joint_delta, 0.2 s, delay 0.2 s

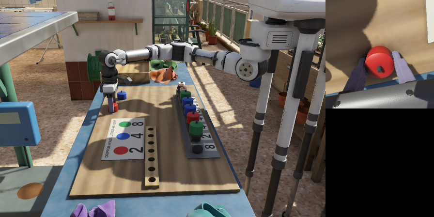R joints 39 93 -89 79 -88 92 -142, 840 6 30, -1 -1 -100, -3 100 -1, 45. Torso joints 581. Base. Camera 576 1125 548, 3 -91 -42, -100 -3 0

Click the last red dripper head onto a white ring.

R545518518576519516533490
